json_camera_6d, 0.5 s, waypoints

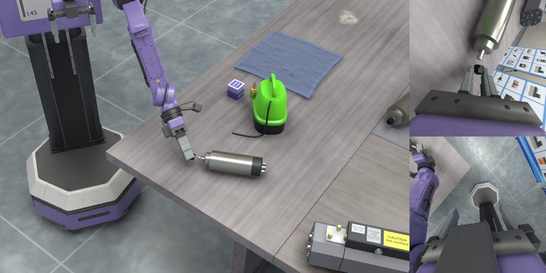R -368 -291 1509, -2 72 70, -95 21 -23, 94. L -51 60 1682, 39 92 -2, 10 -6 -99, 18. Camera 2007, 2 -72 -70
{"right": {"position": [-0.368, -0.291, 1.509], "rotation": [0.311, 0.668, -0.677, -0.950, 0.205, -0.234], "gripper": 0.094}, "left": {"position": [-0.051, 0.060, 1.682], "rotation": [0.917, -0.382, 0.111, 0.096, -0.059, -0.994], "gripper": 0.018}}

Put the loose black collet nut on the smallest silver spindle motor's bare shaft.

{"right": {"position": [-0.367, -0.291, 1.509], "rotation": [0.311, 0.667, -0.677, -0.950, 0.206, -0.234], "gripper": 0.094}, "left": {"position": [-0.038, 0.060, 1.685], "rotation": [0.920, -0.377, 0.106, 0.091, -0.059, -0.994], "gripper": 0.000}}
